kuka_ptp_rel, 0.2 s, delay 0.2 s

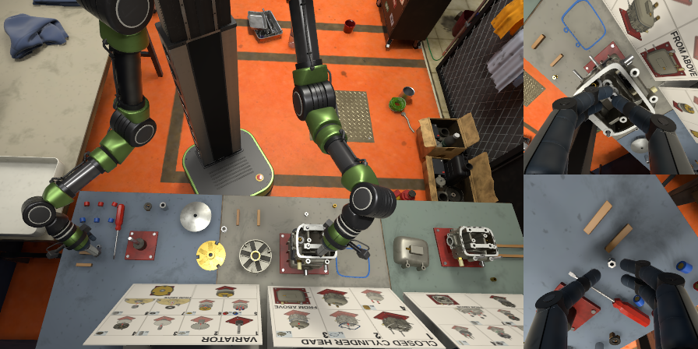R joints 67 11 82 40 -90 95, 324 -617 51, 0 0 -100, -94 -33 0, 25, tips 0 -22 145, 12 20 147, -12 20 147. L joints -13 42 67 34 -87 124, 702 16 250, 0 0 -100, 28 -96 0, 5, tips 0 10 144, 12 -6 146, -12 -18 146. Torso joints 712. Base. Camera 740 -253 1080, -34 23 -91, 48 88 4

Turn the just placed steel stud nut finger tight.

R: GRIP(26.2)
L: PTP_REL {A1 0.03, A2 0.03, A3 -0.07, A4 0.02, A5 0.02, A6 -0.04}
L: GRIP(0.0)
L: SET_thumb({thumb_x 0.0, thumb_y 0.7, thumb_z 1.7})
L: SET_index({index_x 0.0, index_y -2.7, index_z 0.2})
